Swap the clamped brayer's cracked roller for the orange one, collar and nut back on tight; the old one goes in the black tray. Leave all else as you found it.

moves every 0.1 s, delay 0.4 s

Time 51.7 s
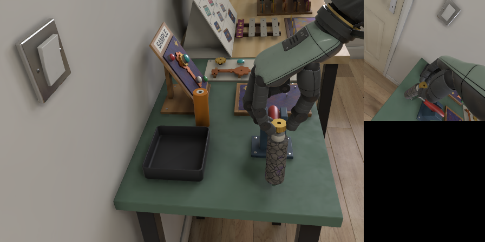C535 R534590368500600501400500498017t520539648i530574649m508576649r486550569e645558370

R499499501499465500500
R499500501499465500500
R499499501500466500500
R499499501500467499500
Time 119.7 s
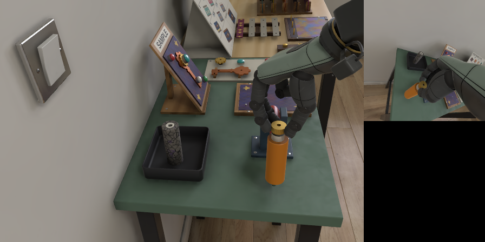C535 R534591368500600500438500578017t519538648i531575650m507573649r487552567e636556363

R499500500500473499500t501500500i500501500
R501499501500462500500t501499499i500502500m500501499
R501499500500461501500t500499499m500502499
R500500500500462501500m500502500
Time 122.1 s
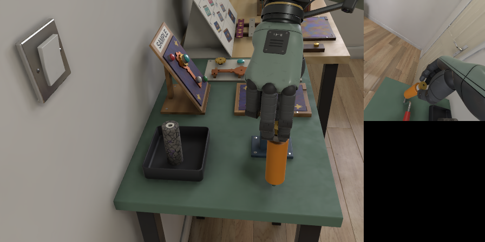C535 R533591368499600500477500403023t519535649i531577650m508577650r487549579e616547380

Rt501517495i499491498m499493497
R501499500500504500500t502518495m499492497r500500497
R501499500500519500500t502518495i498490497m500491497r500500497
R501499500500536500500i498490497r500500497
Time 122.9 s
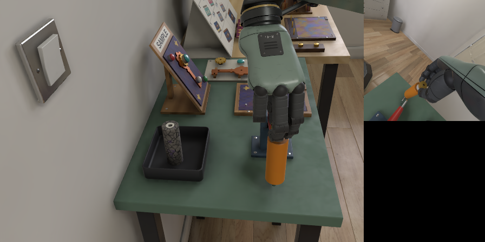C535 R533591368500600500488500401016t519539648i531575650m508573649r487549574e617547380

R501499499501537501500t503512496m500495498r500501497
R501499499501535501500
R500500499500533501500t503512497r499502499
R500500499500532500500
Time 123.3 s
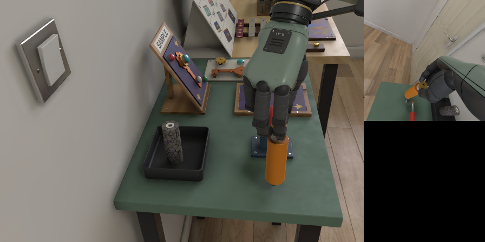C535 R534591368501600499430500428017t518538648i531574650m508574649r487550570e634555375

R500499498501532500500t503514496i498492498r500501500
R500499498501532500500
R500500499501532500500t503513496
R500500499501532500500i499493498
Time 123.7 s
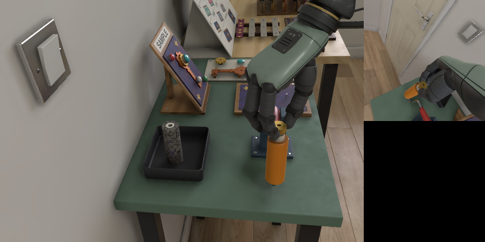C535 R534591368500600499404500474017t519538648i531574650m508574649r486552567e644558371

R500499498501532500500t502512497m500496499
R499499499501532500500
R499500499501533500500t503511497
R499500499501535499500i498494498
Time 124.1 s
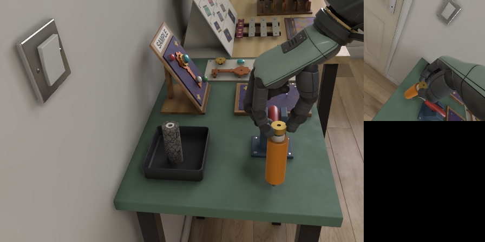C535 R534591368500600499403500523017t519538648i531574650m508574649r486552568e647558368

R499500499501537499500t503510497
R499500499501538499500t501506499i499496499m500498499
R498500499500540499500t500501500i500499500m500499500
R498499499500538499500t499500500i501500500m500501500
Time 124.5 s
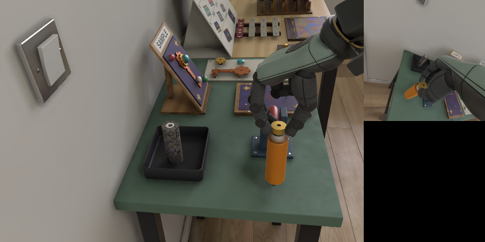C535 R534591368499600500426500567017t519538648i531574650m508574650r486552568e640557364

R499499499501510499500t501500500i500501500m500501500
R500500500501476499500t501500500i500502500m500501500
R501500500500462499500t501499500m500501500
R502499500500461500500t500498500i500503500m500502500
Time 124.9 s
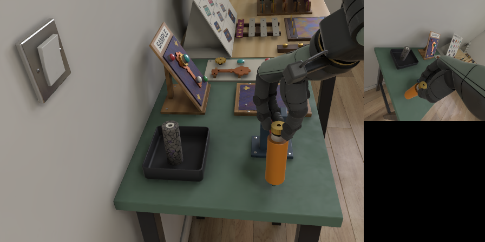C535 R534591368499600499476500597019t518537649i531574650m508574650r486552568e625552359

R501500501500461500500
R500501500500463500500
R500501500500466501500i500501500r500498504
R501500501500467501500t501500500r500497507
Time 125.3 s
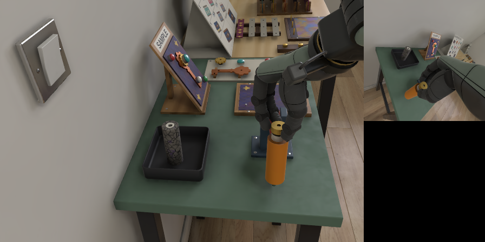C535 R534591367500600500447500585022t519536649i531576650m508577650r486552568e636556363

R501500501500468500500r500497508
R500500501499469500500r500499507
R500501501499469500500r500500505
R500501501500469500500r500500503
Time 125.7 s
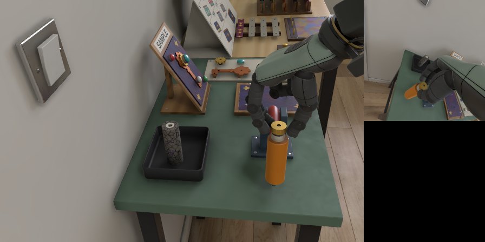C535 R534591368500600501410500544025t518534649i531578650m508578650r487551570e646558367

R500500501500469500500
R500500501499468500500
R500500501499467500500r500500501
R499500501499466499500
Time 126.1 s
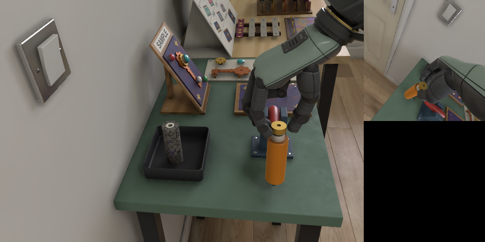C535 R534591368500600501400500497025t519534649i531579650m508578650r487549578e646558370

R499501500499465499500
R499501500500463499500
R500500501500460499500
R500499501500458499500t500503500i499497500m500498500
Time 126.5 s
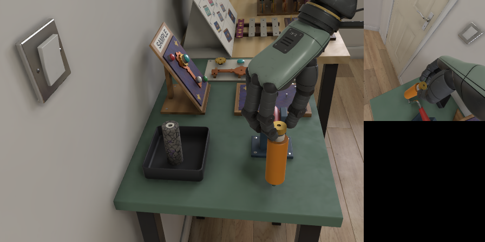C535 R534591368499600500414500449025t519534649i531579650m508578650r487549580e638556374

R499500500499457499500
R499500500500457499500t501506499i499496499m500497499r500500499
R500499500500483499500t500502500i500497500m500498500
R500499500500519498500t500503499i500497499m500498499
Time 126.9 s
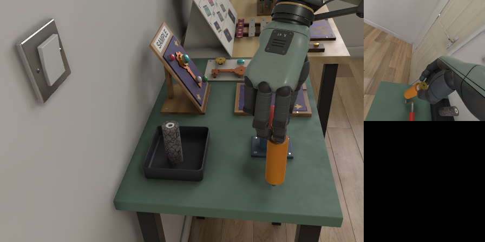C535 R534591368499600501457500410025t519534649i531579650m508578650r487549580e622550379

R502499500500539499500t500511497i499494498m500496498r500500498
R502499500500543500500t501518494i499491497m499492497r500500496
R501499499500542500500t503518494i499491497
R500500499500540500500i498490497m499491496r500500497
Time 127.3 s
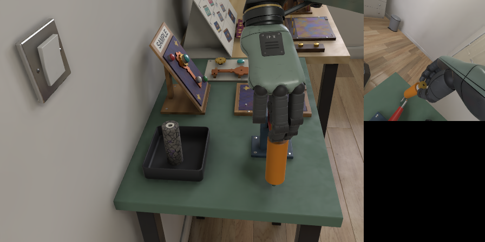C535 R533591368500600500492500400020t520537649i531576650m508575650r487549579e616547380

R501499498500538501500t504517495m500492497r500500497
R501499498500536501500r500500497
R500499499501534500500r500501497
R500499499501532500500r500501497
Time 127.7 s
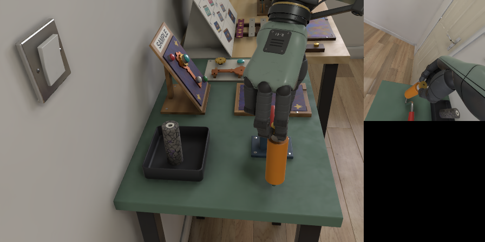C535 R534591368501600500434500425016t518539648i531575650m507574649r487549575e633555376

R500499499501531501500
R500499499501531501500t503516495i499491497m500494497r500501497
R500499499500531500500i499492498m500494498
R499499499500531500500t503515496r500501498
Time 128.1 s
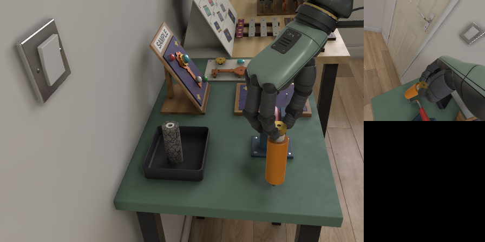C535 R534591368501600500404500470016t519539648i530575650m508574649r487549572e644558371

R499499498501532500500r500501499
R499499498501532500500t503514496
R499500499501533500500t502513497i499493498m500495498
R499500499501534499500t502512497
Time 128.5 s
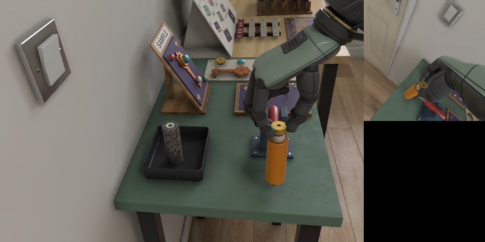C535 R534591368500600499402500518016t519539648i531575650m508574649r487551568e647558368

R499499499501536499500m500496498
R498499499500538499500t502509498i499495499m500497499
R498500499500540499500t501503499i499498499m500499499
R498500499501542499500t501500500i500501500m500500501
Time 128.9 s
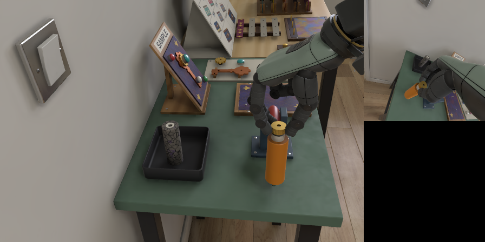C535 R534591368499600500422500563017t519538649i531575650m508574650r486551568e641557365

R499499499501523499500t501500500m500501500
R499499500501487499500t501500500i500501500
R501500500500464499500t501499500i500502500m500501499
R502499501500460499500t500498500i500503500m500502500
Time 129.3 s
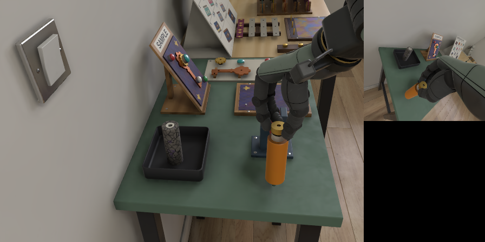C535 R534591368499600499471500596018t518537649i531575650m508575649r486551568e627552359

R502499501500461500500t500498500m500502500
R500501500500462501500
R500501500500464501500r500499504
R500501500500466500500r500499506
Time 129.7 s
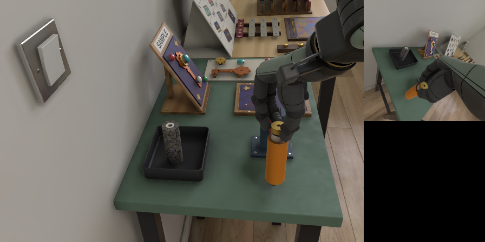C535 R534591367500600500451500587022t519536649i531577650m508577650r486551568e635555362

R501500501500467500500r500499506
R501500501500468500500r500499506
R500501501500468500500r500499505
R499501501499468500500t500504500i500496500m500497500r500499505
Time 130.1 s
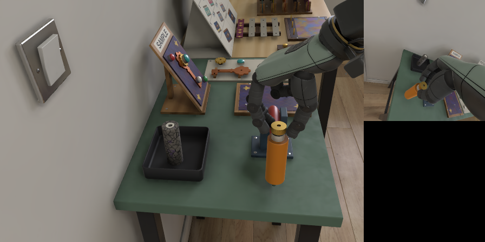C535 R534591368500600500412500547025t519534649i531578650m508578650r487551570e645558367

R500500500499469500500t500505500i500494500m500495500r500499503
R500500500500469500500m500495500
R500500501500473500500t501505498i499499499m500499499
R500500501499485500500t501511496i499497498m500498498r500500497
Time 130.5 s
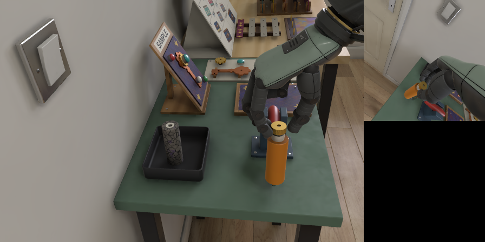C535 R534591368500600501400500499025t519534649i531578650m508578650r487549577e646558370

R500500500499495500500i499496498m500497498
Rt500511497i499495498r500500496
Rt500515496i499493498m500494498r500500496
R499500500500504499500t500512497i499494498m500496498
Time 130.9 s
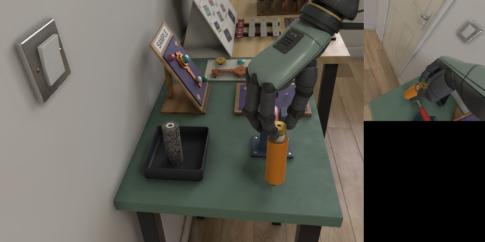C535 R534591368499600500409500458019t520537649i531575650m508575650r487548580e641557373

R499500500500516499500t500513496m500495498r500500497
R500500499500527500500t500515495i499493498m500494498r500501497
R500499499500531501500t501518495i498492498m500493498r500501497
R500499499501532500500t501519494m500493497r500501497
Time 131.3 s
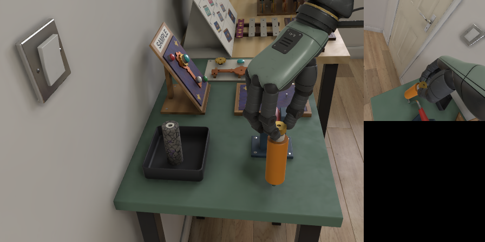C535 R534591368500600500409500457017t520539648i531575649m508574649r487549574e641557373

R499500499501532500500t502518494r500501497
R499500500500532500500t502517495
R500500500500532500500
R499500500501532500500t502516495r500502499
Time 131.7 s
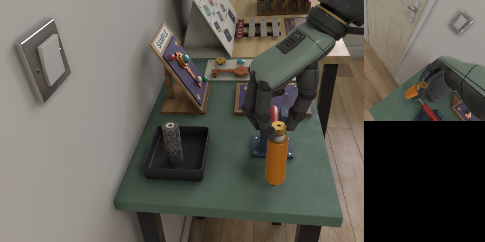C535 R534591368500600499400500496017t519539648i531574649m508575649r487549571e646558370

R499500500501532500500
R499500500501534500500
R499500500500537499500
R499500500500539499500t501511497i500495499m499496499
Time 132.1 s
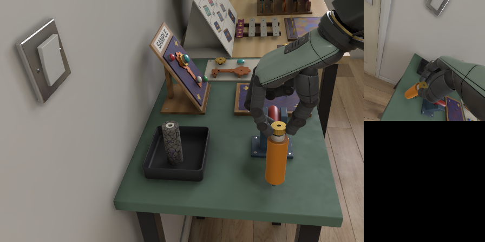C535 R534591368500600499410500544017t519539648i530574650m508575649r487550568e645558367

R499500500501542499500t500503499i500499499m500499499
R499500500501541499500t500499500i500501500m500501500
R500500500500514499500
R501500500500479499500t501499500i500501500
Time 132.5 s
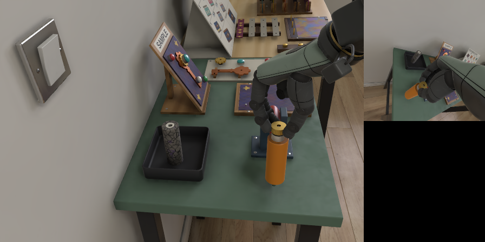C535 R534591367499600499445500584017t519539648i530574650m508575649r487552567e634555362

R502500501500463499500i500501500m500501500
R502499501500461500500t500499500i500502500
R501500501500461501500
R500501500500463500500
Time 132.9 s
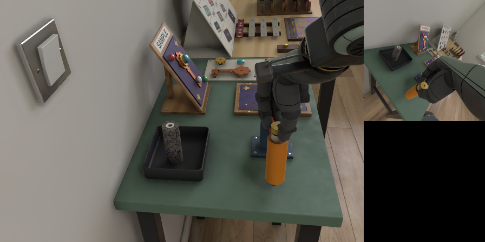C535 R533591367500600500475500597020t518537648i531575650m508577649r487552567e629553360

R500501500500466500500m500499500
R501500501500467501500
R502500501499468501500
R501500501499468500500
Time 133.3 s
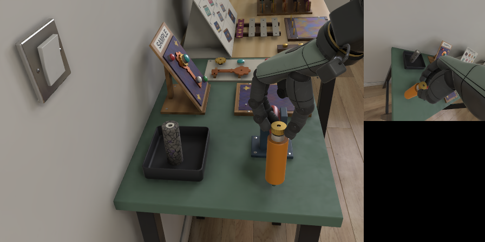C535 R534591368500600500425500567023t519536648i531577650m508577649r487552567e642557365

R500501501499469500500
R499501501499469500500
R500500501500469500500
R500500501500469500500
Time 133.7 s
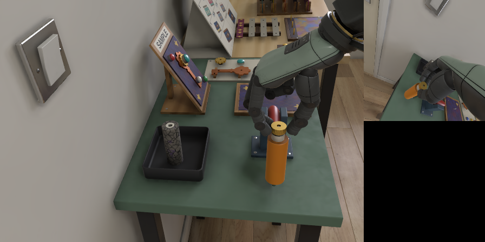C535 R534591368500600500402500522023t519535648i531577650m508577649r487552567e647558369

R500500500499468500500r500500501
R500500500499466500500t500499500m500501500r500498504
R500500501499464499500
R499500501499463499500
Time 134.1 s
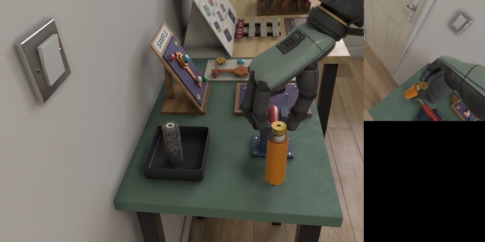C535 R534591368500600501403500474023t519535649i531577650m508577649r487552567e643558372

R499500501500461499500r500499504
R500500501500458499500t501501500r500498509
R500500500499457499500t501505500i500496500m500496500
R499500500500456499500
